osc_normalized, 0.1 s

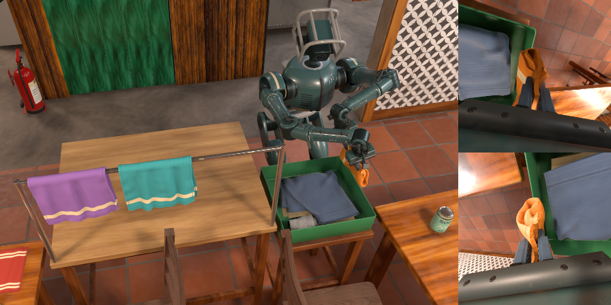R 561 -20 939, -9 29 -95, -8 -96 -28, 12. L 435 -3 941, 12 35 -93, 9 93 36, 10. Base. Camera 1573 -994 2242, -68 25 -69, 34 94 1

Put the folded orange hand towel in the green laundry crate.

[0.032, -0.028, -0.033, -0.012, 0.008, -0.021, 0.86, 0.032, -0.017, -0.034, -0.004, 0.000, -0.022, 0.90, 0.000, 0.000, 0.000]
